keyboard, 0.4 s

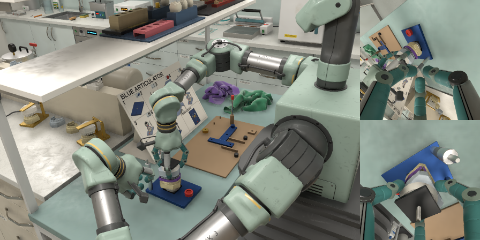R -71 663 882, 0 100 0, 7 0 100, 56, tips 0 -37 146, 30 18 146, -32 18 146. L -138 578 716, 27 74 61, -31 67 -68, 12, tips 0 14 147, 12 -7 146, -12 -7 147. Base. Camera 763, -3 48 88, 100 6 0

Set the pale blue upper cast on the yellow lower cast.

R> z16 thumb 0 -12 1 index 12 7 1 middle -11 7 0
